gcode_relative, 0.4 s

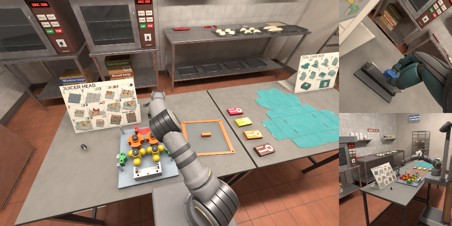R 670 106 76, 0 0 -100, 100 -1 0, 8, tips 13 28 104, 18 49 105, 3 50 105. Base. Head -12 47. Camera 19 143 712, 67 -14 -73, -20 -98 0

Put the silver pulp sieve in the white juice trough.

G91 G1 X-0.1 Y-0.1 Z26.8 A0.0 B0.0 C0.0 S0.0
M100 (index) 0.1 -1.2 -0.7
M100 (middle) 0.0 -1.0 -0.1
